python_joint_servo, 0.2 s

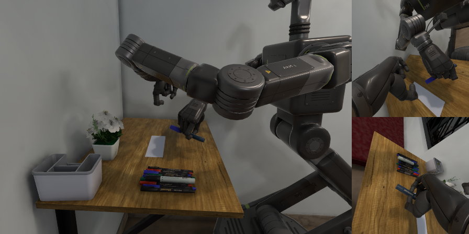R joints 67 5 -73 103 39 -83 24, 419 129 825, 12 -14 -98, 51 86 -6, 3, tips 18 33 106, 19 58 108, 6 44 66, -10 40 59, -21 40 53. L joints 82 26 -56 65 118 -102 -81, 508 104 946, -10 -23 -97, 56 79 -25, 24, tips 16 -20 106, 17 -74 108, 6 -44 75, -10 -40 66, -22 -39 59. Torso joints 220. Camera 460 786 1087, 2 -96 -27, -100 -3 3
right.servo_j([1.170, 0.083, -1.277, 1.796, 0.686, -1.440, 0.417])
right.gripper.move(0.003)
right.move_thumb(0.018, 0.033, 0.106)
right.move_index(0.019, 0.058, 0.108)
right.move_middle(0.006, 0.044, 0.066)
right.move_ring(-0.010, 0.040, 0.059)
right.move_little(-0.021, 0.040, 0.053)
left.servo_j([1.424, 0.460, -0.984, 1.128, 2.065, -1.782, -1.409])
left.gripper.move(0.024)
left.move_thumb(0.016, -0.020, 0.106)
left.move_index(0.017, -0.074, 0.108)
left.move_middle(0.006, -0.044, 0.075)
left.move_ring(-0.010, -0.040, 0.066)
left.move_little(-0.022, -0.039, 0.059)
torso.move(0.220)

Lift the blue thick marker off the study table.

right.servo_j([1.245, 0.081, -1.297, 1.826, 0.630, -1.463, 0.406])
right.gripper.move(0.000)
right.move_thumb(0.019, 0.043, 0.101)
right.move_index(0.020, 0.049, 0.102)
right.move_middle(0.006, 0.044, 0.064)
right.move_ring(-0.010, 0.041, 0.057)
right.move_little(-0.021, 0.041, 0.052)
left.servo_j([1.404, 0.474, -1.007, 1.153, 2.069, -1.752, -1.421])
left.gripper.move(0.025)
left.move_thumb(0.016, -0.019, 0.106)
left.move_index(0.017, -0.074, 0.107)
left.move_little(-0.021, -0.039, 0.060)
